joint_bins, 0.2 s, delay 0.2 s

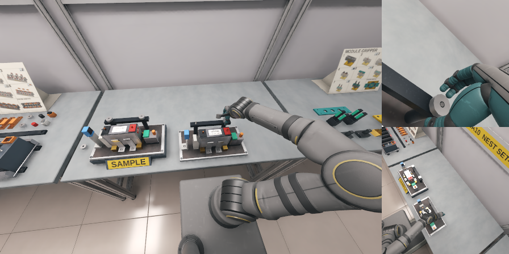R joints 109 35 107 131 -66 36 49, 436 -75 119, 0 1 -100, 98 -18 0, 44, tips 13 11 104, 18 67 105, 3 67 105. Torso joints 518. Base. Head -6 53. Camera 13 151 633, 60 -6 -80, -10 -100 0

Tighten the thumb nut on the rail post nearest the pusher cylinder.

127 131 128 127 131 129 118 139 128 128 128 128 128 128 128 128 128 128 128 128 128 128 128
